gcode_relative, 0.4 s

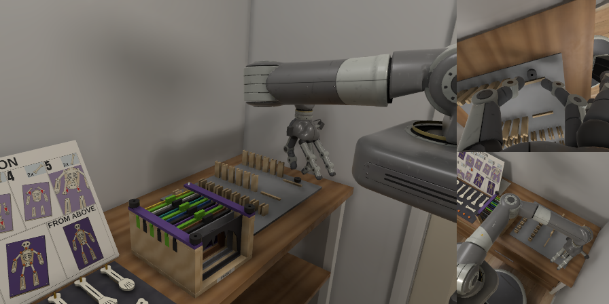R 573 -249 71, -3 0 -100, -99 16 3, 32, tips 0 -29 176, 30 124 157, 0 27 178, -30 124 157. Base. Camera -159 740 559, 70 -62 -35, -65 -76 4

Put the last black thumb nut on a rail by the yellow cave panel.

G91 G1 X0.3 Y0.6 Z-33.5 A0.0 B0.0 C0.0 S32.5
